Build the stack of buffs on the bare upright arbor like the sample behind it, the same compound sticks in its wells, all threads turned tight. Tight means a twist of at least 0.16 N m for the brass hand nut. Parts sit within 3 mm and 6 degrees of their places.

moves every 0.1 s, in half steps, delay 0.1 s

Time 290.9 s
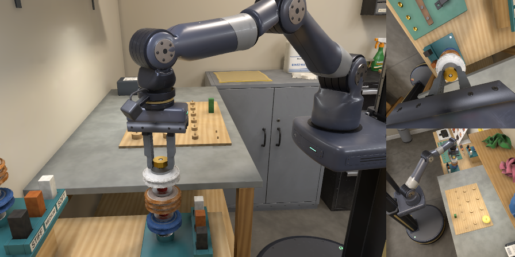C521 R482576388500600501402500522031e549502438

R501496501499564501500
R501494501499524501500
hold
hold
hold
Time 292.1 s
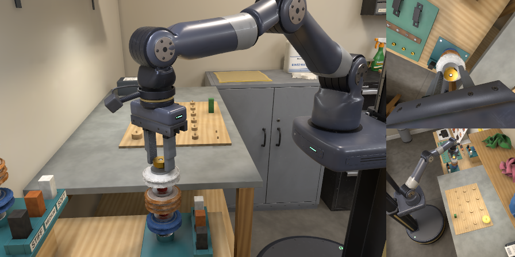C521 R482575388500600500424500565041e549501438

R503498503500400500500
R501498501500390500500
R501498501500388500500
R501498501500388500500
R501498504500388500500
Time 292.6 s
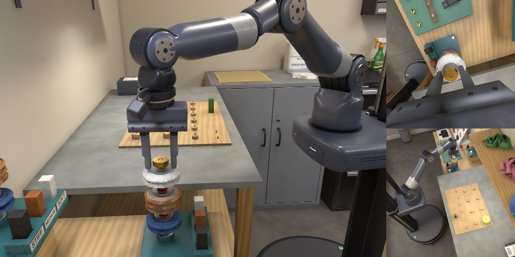C521 R482575387500600500403500477041e549501438

R501498504500388500500
R503496503500390500500
R501496501500388500500
R501498501501388499500
R501498501501388499500
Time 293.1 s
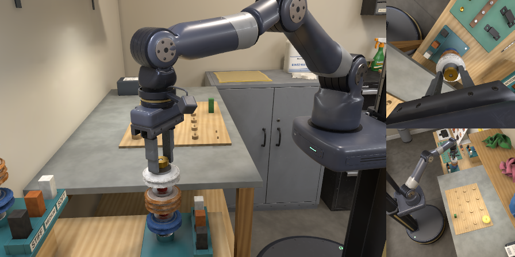C521 R482575388500600500470500405041e549501438

R501498501500388500500
R503498503500390500500
R503498503500388500500
R503498503500388500500
R503498503500388500500
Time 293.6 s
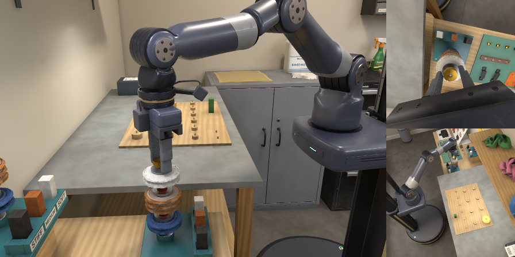C521 R482575388500600500567500426041e549501438

R500498503500388500500
R500498503500388500500
R501498501501388501500
R503498503501390501500
R503496503501390499500
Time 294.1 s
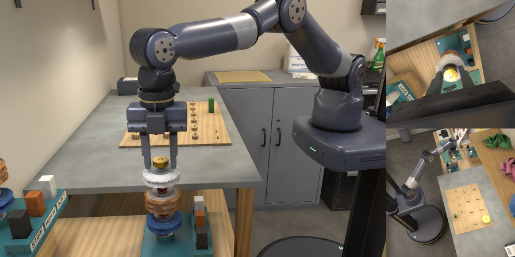C521 R482575388500600500598500520041e549501438

R503496503501388499500
R501498501500388500500
R501498501500388500500
R501498501500390500500
R503498503500390500500
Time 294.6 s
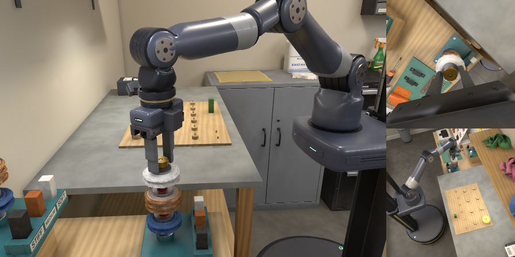C521 R482575388500600500542500591041e549501438

R503498503500388500500
R500498503500412500500
R500498503500456500500
hold
hold
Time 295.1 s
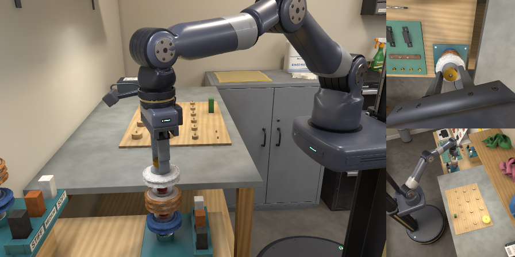C521 R482575388500600500463500593041e549501438

R501498501500500500481
hold
hold
R503498503
hold
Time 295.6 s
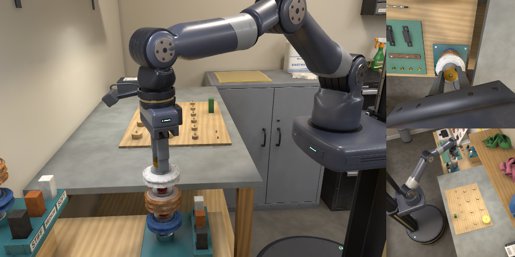C521 R482575388500600500463500593031e549502438

hold
R503498503500526500500
R503498503499570501500
R503498503499600501500
R503498503500610500500
R504498502500612500500
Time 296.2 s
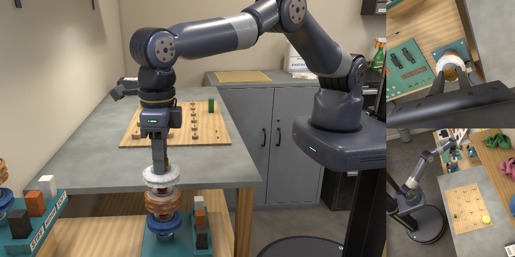C521 R482575388500600500526500597031e549501438

R504498502499612501500
R504498502499612501500
R503498503499612501500
R503498503499612501500
R501498501499612501500
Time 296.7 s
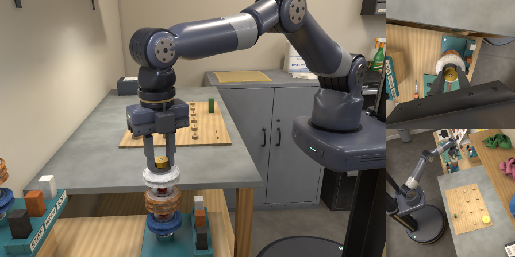C521 R482575388500600501596500527031e549501438

R501498501499612501500
R501498501499610501500
R501498501499612501500
R501498501499614501500
R501498501499612501500
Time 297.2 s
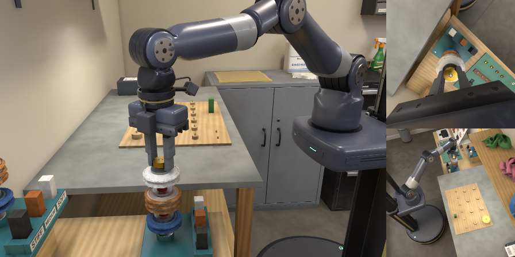C521 R482575388501600500572500430031e549502438

R501496501499612501500
R501496501500610503500
R501496501500612503500
R501496501500612503500
R501496501499612501500
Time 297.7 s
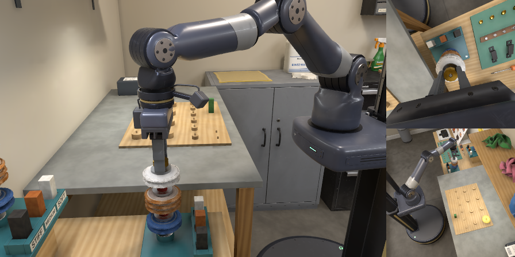C521 R482575388500600500477500403031e549502438

R503496503499612501500
R503496503499612501500
R503496503499612501500
R503496503499610501500
R503496503499612501500
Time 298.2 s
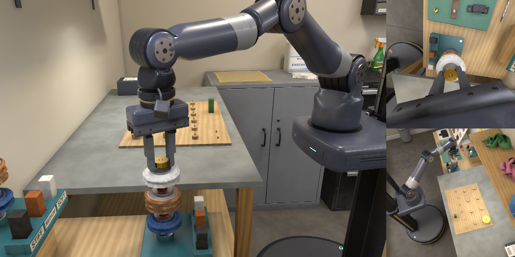C521 R482575388500600500408500461031e549501438

R503496503499612501500
R503496503499612501500
R503496503500612503500
R503496503501588501500
R503496503500544500500
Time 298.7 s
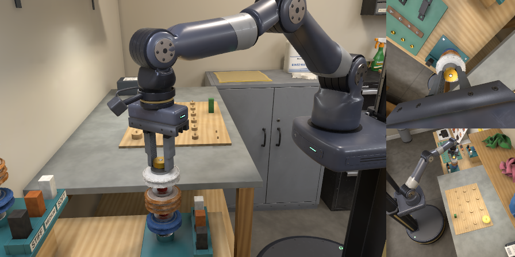C521 R482575388500600500419500558031e549501438

hold
hold
R503496503500500500510
hold
hold
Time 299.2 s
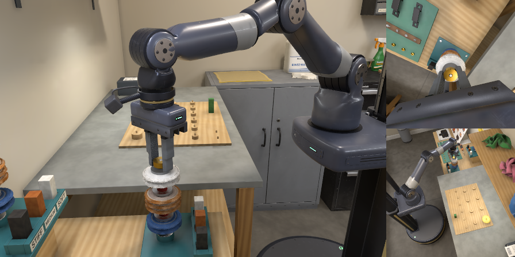C521 R482575388500600500425500567040e549501438

hold
R501498501500492500500
R501498501500454500500
R503498503500412500500
R503498503500392500500
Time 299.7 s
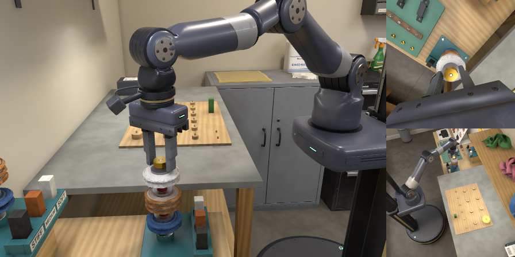C521 R482575387500600500412500548041e549501438

R501498504500388500500
R500498503500388500500
R501498501500388500500
R501498501500388500500
R503498503500388500500
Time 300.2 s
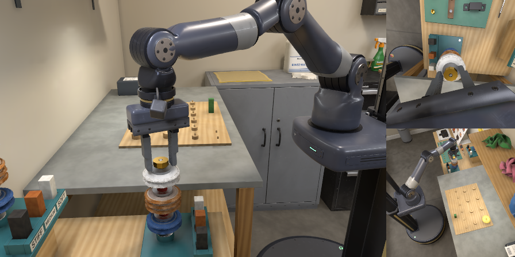C521 R482575388500600500420500440041e549501438

R503498503500388500500
R501498501500388500500
R501498501501388499500
R503498503501388499500
R503498503500388500500
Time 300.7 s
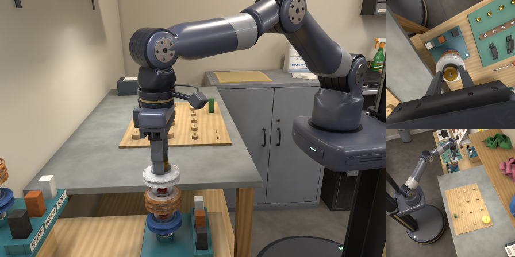C521 R482575387500600500511500401041e549502438

R503498503500388500500
R500496503500388500500
R501498501500390500500
R503498503500388500500
R503498503500388500500
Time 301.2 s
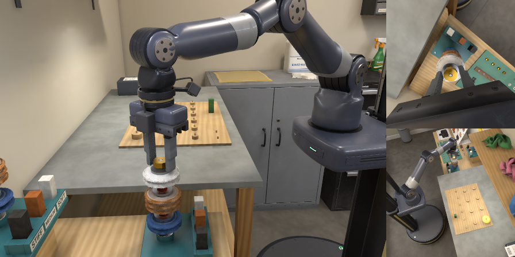C521 R482575388500600500587500450041e549501438

R501496501500388500500
R501498501500390500500
R501498501500388500500
R501498504501388501500
R501498504501388501500
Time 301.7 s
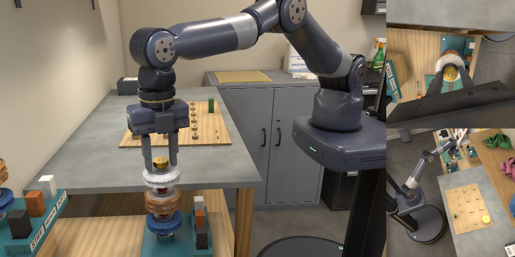C521 R482575388500600500582500558041e549501438

R501498501500388500500
R501498501500388500500
R503498503500388500500
R503496503500388500500
R501498501501394499500
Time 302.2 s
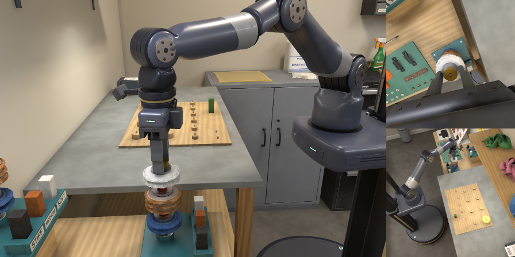C521 R482575388500600500491500600041e549501438

R501498501500434500500
hold
hold
R500498503500500500481
hold
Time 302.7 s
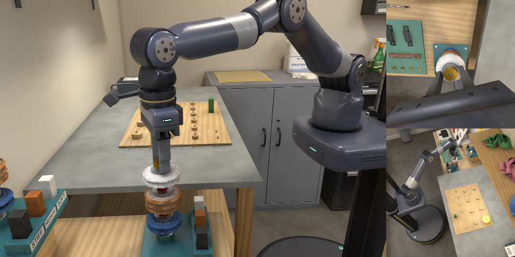C521 R482575388500600500463500593036e549501438

R503498503
hold
R503498503500508500500
R503498503500546500500
R503498503500588500500
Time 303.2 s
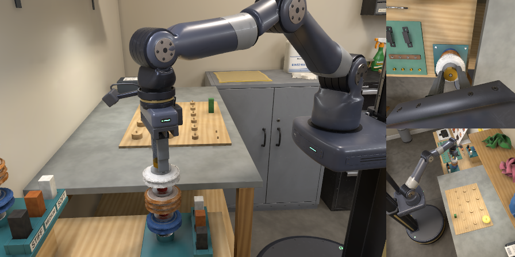C521 R482575388500600500469500595031e549501438

R503498503500608500500
R503498503499612501500
R503498503499612501500
R503498503500612500500
R503498503500612500500
